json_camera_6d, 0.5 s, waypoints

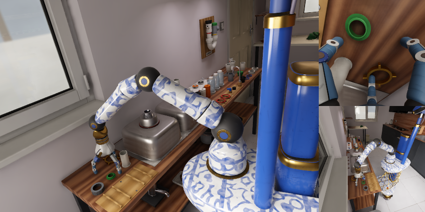R -244 299 1050, 14 90 41, -78 -16 61, 125, tips 0 -71 147, 61 35 146, -61 35 147. Base. Camera 688, -14 -90 -42
{"arm": {"position": [-0.244, 0.299, 1.050], "rotation": [-0.614, 0.404, -0.678, -0.777, -0.161, 0.608], "gripper": 0.125, "thumb": [0.000, -0.071, 0.147], "index": [0.061, 0.035, 0.146], "middle": [-0.061, 0.035, 0.147]}, "base": [0.000, 0.000, 0.000]}

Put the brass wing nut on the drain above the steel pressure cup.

{"arm": {"position": [-0.254, 0.270, 1.083], "rotation": [-0.615, 0.403, -0.678, -0.777, -0.160, 0.609], "gripper": 0.125, "thumb": [0.000, -0.072, 0.147], "index": [0.061, 0.035, 0.146], "middle": [-0.062, 0.035, 0.147]}, "base": [0.000, 0.000, -0.001]}
